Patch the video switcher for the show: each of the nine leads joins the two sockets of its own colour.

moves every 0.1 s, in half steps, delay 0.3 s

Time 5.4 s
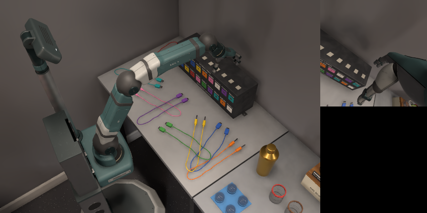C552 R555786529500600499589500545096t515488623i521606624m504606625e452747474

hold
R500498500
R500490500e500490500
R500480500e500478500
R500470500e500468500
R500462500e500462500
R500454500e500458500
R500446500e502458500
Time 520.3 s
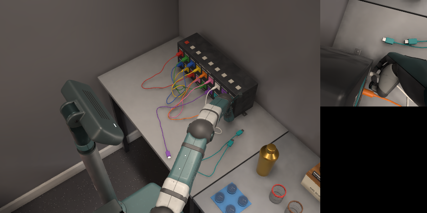C552 R564864526501558582525579444000t513537605i519557607m507545563e519771429

hold
R502498502
R500498500t504510495i502490494
R500500500t501503498i501496498
Rt499499500i500501500
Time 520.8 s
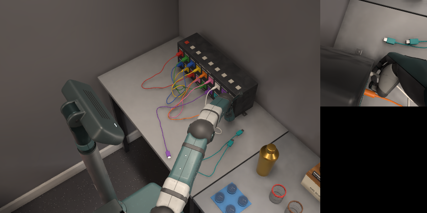C552 R564864526501558582525579444000t514537605i519557607m507545563e519770429

Rt500497500i500503500
R500500502t499495500i499505500
Rt502491502i499508500m500499505
Rt503494501i499507500m500500506
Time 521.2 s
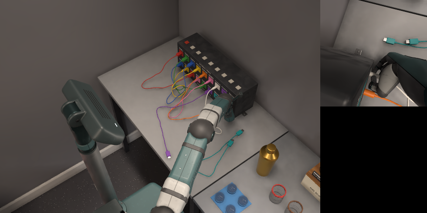C552 R564864526501557582525579444001t513535605i519558608m507545563e519770428

Rt504498501i500504500m500500506
R501496496i500501500m500500506
R501484474m500499505
R502468450500504500500
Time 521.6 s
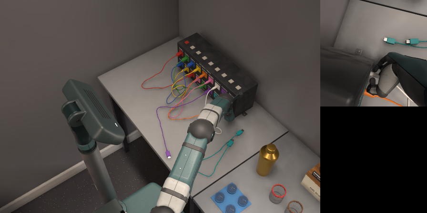C552 R564864526501557582525579444012t515527607i517566608m507544568e519770429

R500450425500506500500m500500502
R497440415500506500500
R496446425498504500500
R495460447
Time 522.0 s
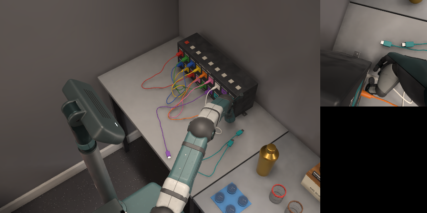C552 R564860519502557582524579444011t517528607i518566608m507544573e519757423

R497480473498502502500
hold
hold
hold
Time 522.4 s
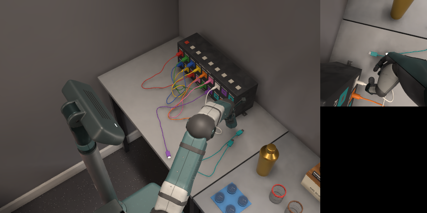C552 R563849505504557582523579443011t517529607i518566608m507544574e517744416

hold
Rt501497504i499504506
Rt501487513i497516515
Rt501474517i498530516
Rt500467513i499533509
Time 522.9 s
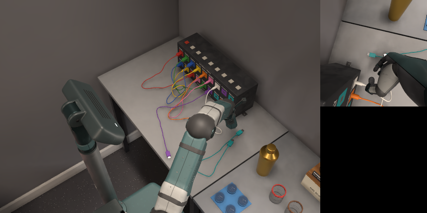C552 R563849505504558581522579443011t517529607i518566608m507544574e517744416

Rt498472505
Rt497484499i501510498
Rt497493498
hold
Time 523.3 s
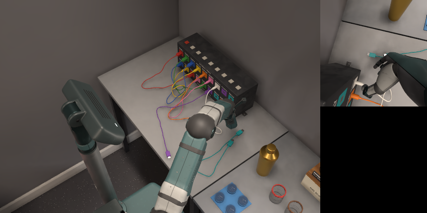C552 R563849505504558581522579443058t518499625i515600625m507544574e517744416

hold
R493478477t500511501i499493500
R488458454500496498500t500516501i499489500
R490458452500476488500t500515501i500489500
